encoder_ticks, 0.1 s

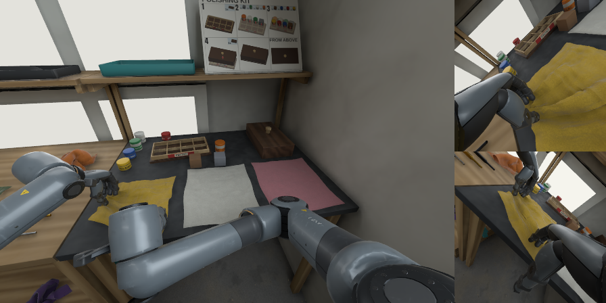R joints 52 29 -64 128 24 -111 91, 453 33 16, 1 1 -100, 100 -9 1, 88, tips 17 -6 124, 28 99 125, 6 99 125, -17 99 121. L joints 54 54 -47 99 60 -65 27, 670 151 27, 0 0 -100, -91 42 0, 27, tips 17 -26 124, 25 -69 125, 6 -70 125, -15 -69 121. Torso joints 465. Base. Head -25 32. Camera 131 -38 461, 77 -36 -53, -42 -91 0
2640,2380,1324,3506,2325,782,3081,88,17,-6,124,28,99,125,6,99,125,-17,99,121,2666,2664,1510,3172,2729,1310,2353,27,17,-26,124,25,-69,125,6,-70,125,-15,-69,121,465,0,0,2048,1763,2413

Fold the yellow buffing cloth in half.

2635,2378,1326,3504,2334,782,3082,73,16,-6,123,29,100,125,6,89,126,-18,99,121,2667,2664,1510,3172,2729,1309,2353,31,17,-22,124,25,-71,124,6,-71,125,-15,-70,121,464,0,0,2048,1763,2413
